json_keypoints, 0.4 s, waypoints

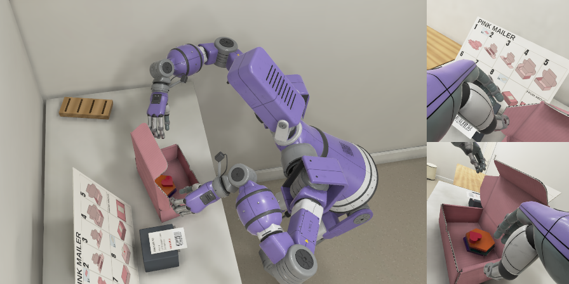R 505 -179 147, -5 37 -93, 43 84 32, 44, tips 15 17 124, 21 77 125, 4 76 125, -13 77 122. L 496 160 221, 53 -56 -63, -71 -70 3, 25, tips 15 -27 124, 21 -66 126, 4 -67 125, -12 -66 121. Base. Camera 566 1080 1559, -12 -64 -76, -98 18 1
{"right": {"points": [511.3, -223.7, 258.1, 491.0, -206.0, 136.9, 518.7, -151.7, 157.2], "thumb": [15.1, 17.3, 124.3], "index": [21.3, 76.7, 125.0], "middle": [3.7, 76.5, 125.4], "ring": [-12.5, 76.6, 121.6]}, "left": {"points": [432.2, 228.1, 297.0, 480.4, 144.8, 222.0, 512.1, 176.1, 220.8], "thumb": [15.3, -27.0, 123.9], "index": [20.8, -66.3, 125.6], "middle": [4.0, -66.7, 125.2], "ring": [-12.0, -66.5, 121.4]}, "base": [0.0, 0.0, 0.000]}

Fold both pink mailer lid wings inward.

{"right": {"points": [507.7, -189.8, 240.3, 500.0, -199.3, 116.6, 501.8, -136.0, 128.5], "thumb": [15.2, 17.1, 124.3]}, "left": {"points": [432.2, 228.2, 297.0, 480.5, 144.8, 222.0, 512.1, 176.1, 220.8], "thumb": [15.4, -26.9, 123.9], "index": [20.7, -66.8, 125.6], "middle": [3.5, -67.3, 125.6], "ring": [-12.0, -66.4, 121.4]}}
